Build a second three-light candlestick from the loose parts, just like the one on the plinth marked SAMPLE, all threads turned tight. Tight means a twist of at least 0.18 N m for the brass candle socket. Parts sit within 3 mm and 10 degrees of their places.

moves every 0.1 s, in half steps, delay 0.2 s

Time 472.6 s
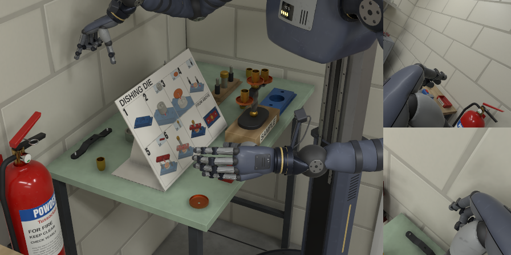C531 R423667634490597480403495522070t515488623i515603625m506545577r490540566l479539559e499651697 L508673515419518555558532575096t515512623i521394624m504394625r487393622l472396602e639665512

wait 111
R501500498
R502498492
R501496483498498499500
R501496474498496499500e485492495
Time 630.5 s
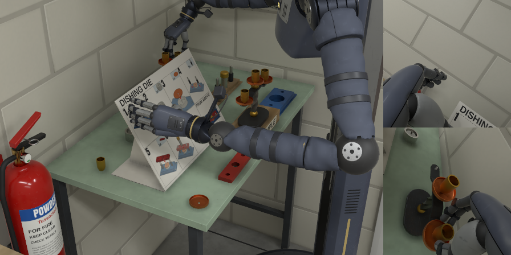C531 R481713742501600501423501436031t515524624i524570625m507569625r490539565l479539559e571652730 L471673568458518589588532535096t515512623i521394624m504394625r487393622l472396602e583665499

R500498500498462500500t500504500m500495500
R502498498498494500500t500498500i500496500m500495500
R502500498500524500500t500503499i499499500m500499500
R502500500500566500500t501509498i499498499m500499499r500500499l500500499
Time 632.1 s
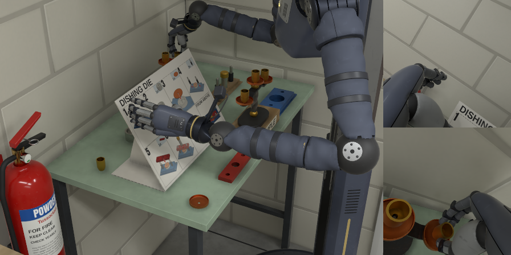C531 R481712742499600500440500580019t514529624i524564626m506563625r490541558l479540553e573676700 L471673568458518589588532535096t515512623i521394624m504394625r487393622l472396602e583665499

Rt500497500i500503500m500502500
Rt501496500i500504500m500503500
Ri500504500m500503500
R498500500i500504500r500500501l501500501
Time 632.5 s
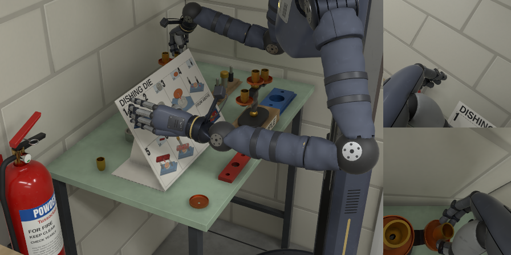C531 R481712742499600500457500590025t513526624i524566626m506566625r490540559l479540553e567680692 L471673568458518589588532535096t515512623i521394624m504394625r487393622l472396602e583665499

Rm500502500r500500502l500500503
R500502502500492498500t501500500i500501500l500500503
R502502502500480500500r500500502l500500503
R502502502500448500500t501500500r500500502
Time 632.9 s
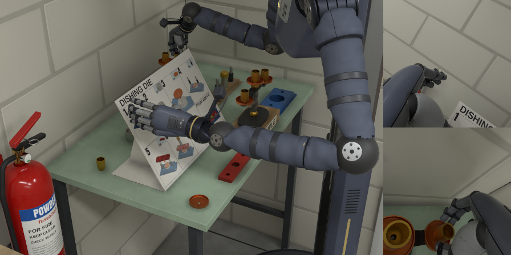C531 R480712742500600500456500590031t514524624i524570626m506569625r490540561l479539555e566680693 L471673568458518589588532535096t515512623i521394624m504394625r487393622l472396602e583665499

R502502500500414500500r500500502l500500502
R502500502500396500500r500500502l500500502
R502498502498392500500r500500502
R500498502498394500500r500500502
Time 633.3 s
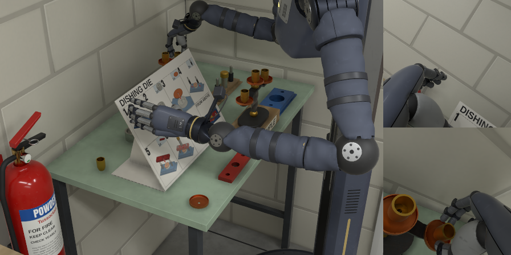C531 R481713742501600501420500561031t515524624i524570626m506570625r490540563l478539558e575675702 L471673568458518589588532535096t515512623i521394624m504394625r487393622l472396602e583665499

R498500500498398502500e496424585
R498500500498400502500
R498498500498400502500e446460544
R500496500498398500500
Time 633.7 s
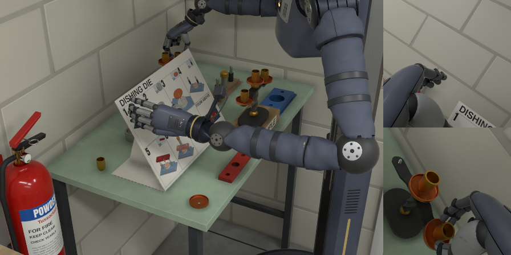C531 R481713742501600501401501488031t515524624i524570626m506570625r490540565l478539559e580659723 L471672568458518589588532535096t515512623i521394624m504394625r487393622l472396602e583665499

R500498500498392500500
R498498502498396500500t500505500i500494500m500495500
R498498502498426500500t500510500
R500498500500462500500t500504500i500493500m500495500
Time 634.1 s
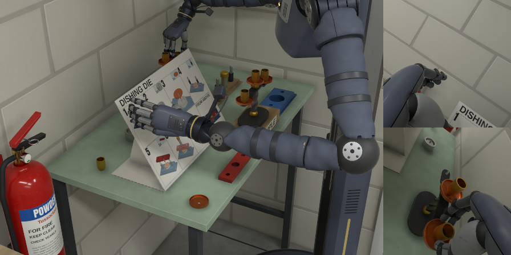C531 R481713742500600501438500422031t515524624i524570626m506570625r490540565l478539559e565651731 L471673568458518589588532535096t515512623i521394624m504394625r487393622l472396602e583665499

R502498498500496500500t500499500i500494500m500495500
R502498498500526500500t500503499i500497499m500499499
R502500500500564500500t501509498i499496498m500498499r500500499l501500499
R502500500500596500500t502514497i499496498m500497498r500500497l501500497
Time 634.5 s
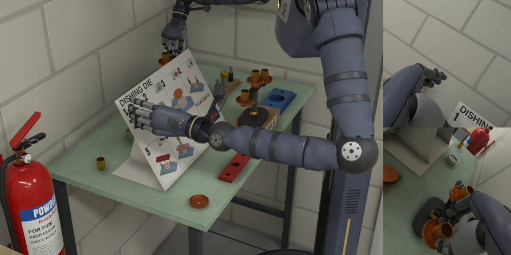C531 R480713743500600500455500411022t514526625i524564626m506563626r490540566l478539559e556649731 L471673568458518589588532535096t515512623i521394624m504394625r487393622l472396602e583665499

R502500500500606500500e596528478
R500500498500604500500i499494499m500496499r500500497e578546458
R500500498500602502500i499493498m500495498r500500497l500500498e559550448
R500500498500600502500t504511497l500500498
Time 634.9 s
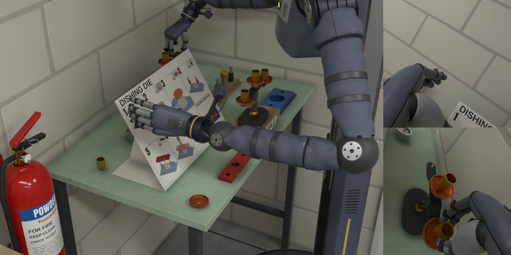C531 R481713743501600500409501458019t513529624i524564626m506563625r490540563l479540557e572653729 L471673568458518589588532535096t515512623i521394624m504394625r487393622l472396602e583665499

R498500496500600500500r500500497l500501498e517562428
R498500498500604500500
R498498498502610500500t504512497r500501497l500501498
R498498496502612500500
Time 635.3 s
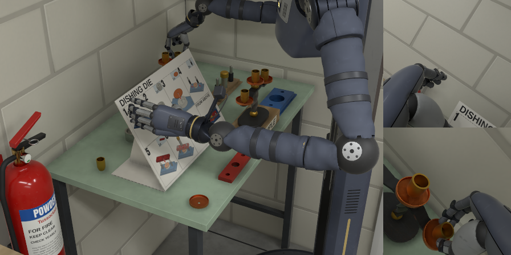C531 R481713743500600499405501531019t513529624i524564625m506563625r491540560l479540554e581664717 L471673568458519589588532535096t515512623i521394624m504394625r487393622l472396602e583665499

R496498496502594500500t502506498i499497499m500498499r500500499
R496498496502562500500t499500500i500499500m499500500r500499501l500500501
Rt500499500i500501500m500501500
R498498498500494500500t501497500i500503500m500503500r500500501
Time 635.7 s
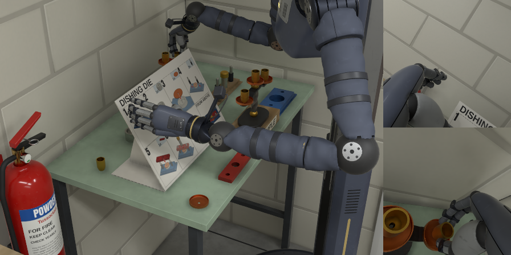C531 R481713743500600500449500586020t513528624i524564625m506563625r491540558l479541553e571678697 L471673568458518589588532535096t515512623i521394624m504394625r487393622l472396602e583665499

R500500500500458498500t501497500i500504500m501504500
R500500500500420498500t501497500i500504500
R500500502500398500500i500503500m500502500r500500502l500500501
R500500502500392502500t501499500m500502500r500500503l500500502
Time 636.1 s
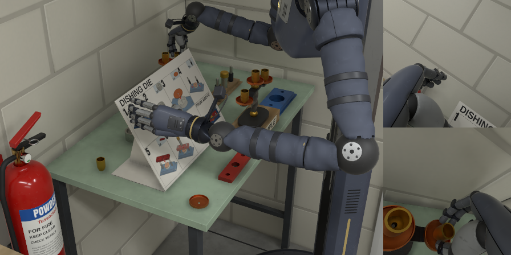C531 R481713742500600500437500577027t513525624i524567625m506567625r491540559l478541554e571678697 L471673568458518589588532535096t515512623i521394624m504394625r487393622l472396602e583665499

R500500502500394502500r500500504
R500500500498398500500t501500500i499501500r499501503l500500502e501422588
R500498500498400500500r499501503
R498498500498400500500r500500502l500500502e452458545
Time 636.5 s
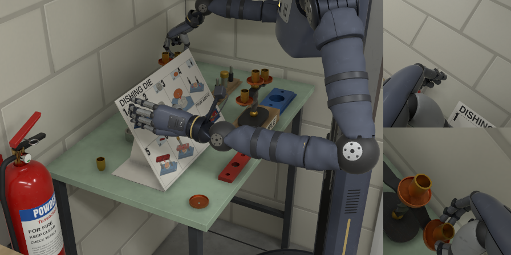C531 R481713742501600501401500510030t514524624i524569625m506569625r491540562l478541556e581663718 L471672568458518589588532535096t515512623i521394624m504394625r487393622l472396602e583665499

R498498500498400500500r500500502
R500498500498396500500r500500502
R500498502498394502500t500502500i500497500m500498500l501498502
R498498502498416502500t500505500i500495500m500496500
